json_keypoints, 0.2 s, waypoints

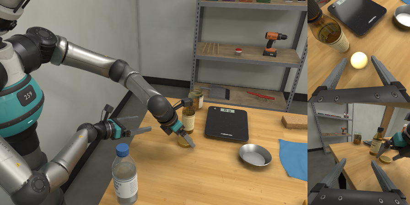R 353 239 55, 61 75 -25, 78 -62 3, 80. L 528 229 25, 36 40 -84, 74 -67 0, 78. Camera 618 -540 659, -23 82 -53, 97 26 -1
{"right": {"points": [279.9, 148.4, 85.4, 313.8, 269.9, 53.9, 391.9, 207.6, 56.5]}, "left": {"points": [484.4, 180.9, 125.7, 564.3, 195.7, 24.6, 491.7, 261.5, 24.5]}}

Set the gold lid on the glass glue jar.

{"right": {"points": [279.8, 148.4, 85.4, 313.7, 269.9, 53.9, 391.9, 207.7, 56.5]}, "left": {"points": [484.5, 180.6, 117.2, 564.5, 195.3, 16.3, 492.1, 261.2, 15.9]}}
